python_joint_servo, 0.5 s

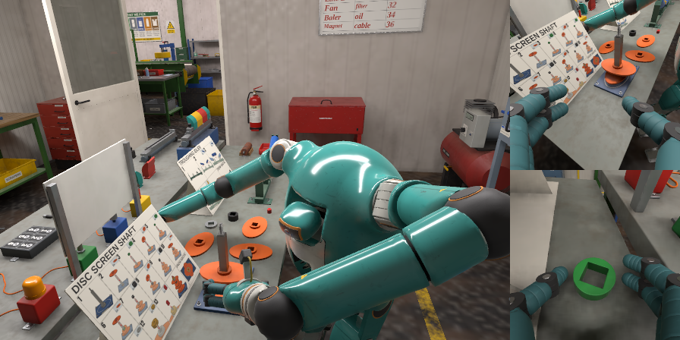R joints 34 53 -24 57 122 -41 3, 613 -386 799, 68 54 -49, 68 -72 14, 61, tips 0 -39 146, 12 39 147, -12 39 147. L joints 127 82 -132 104 7 54 153, 432 162 1093, -3 -88 -48, -98 13 -17, 61, tips 0 40 146, 12 -39 147, -12 -38 146. Torso joints 478. Base. Camera 631 679 1580, -42 -82 -38, -88 47 -4
right.servo_j([0.601, 0.917, -0.427, 1.002, 2.122, -0.719, 0.050])
right.gripper.move(0.061)
right.move_thumb(0.000, -0.039, 0.146)
right.move_index(0.012, 0.039, 0.147)
right.move_middle(-0.012, 0.039, 0.147)
left.servo_j([2.217, 1.426, -2.308, 1.812, 0.118, 0.940, 2.677])
left.gripper.move(0.061)
left.move_thumb(0.000, 0.040, 0.146)
left.move_index(0.012, -0.039, 0.147)
left.move_middle(-0.012, -0.038, 0.146)
torso.move(0.478)
base.move(0.000, 0.000, 0.000)

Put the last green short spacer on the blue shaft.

right.servo_j([0.600, 0.917, -0.428, 1.004, 2.120, -0.716, 0.052])
right.gripper.move(0.033)
right.move_thumb(0.000, -0.028, 0.146)
right.move_middle(-0.012, 0.025, 0.147)
left.move_middle(-0.012, -0.039, 0.147)
